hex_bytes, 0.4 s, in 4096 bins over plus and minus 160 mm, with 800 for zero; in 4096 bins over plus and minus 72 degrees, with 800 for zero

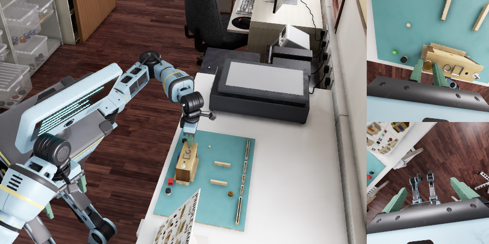R -326 924 732, 0 100 0, -62 0 -79, 110. L 47 1147 1232, 0 100 0, -19 0 -98, 26. Base. Camera 1257, 1 65 76, 100 -1 0

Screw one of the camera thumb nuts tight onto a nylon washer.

8008008008008008000008008008008017FB2A9C51800800800
